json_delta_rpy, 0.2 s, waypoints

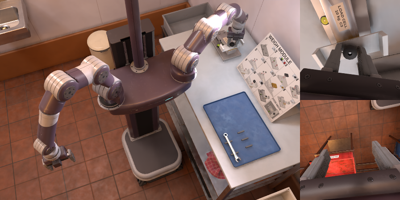R 237 -498 244, 0 0 -100, 0 100 0, 94. L -170 650 103, 1 -1 -100, 50 87 -1, 38. Base. Camera 777 -224 1496, -48 15 -87, 37 93 -4

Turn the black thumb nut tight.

{"right": {"position": {"x": 0.1, "y": -0.2, "z": -0.1}}, "left": {"position": {"x": 0.0, "y": -0.1, "z": 0.6}, "rotation": {"roll": 0.0, "pitch": -0.1, "yaw": -0.3}}, "base": {"forward": 0.2, "left": -0.1, "turn_left": 0.0}}
